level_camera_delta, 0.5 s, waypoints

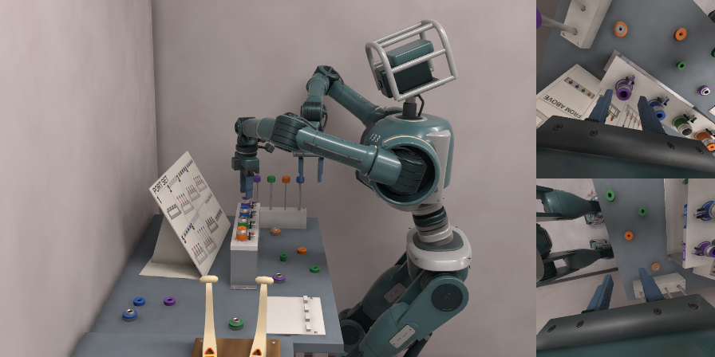R 142 532 1741, 1 100 0, -100 1 1, 45. L -58 587 1759, 0 100 1, 34 1 -94, 45. Base. Camera 1525, 1 29 96, 100 -2 0

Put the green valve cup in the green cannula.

R500501499 L493457387 B500500500
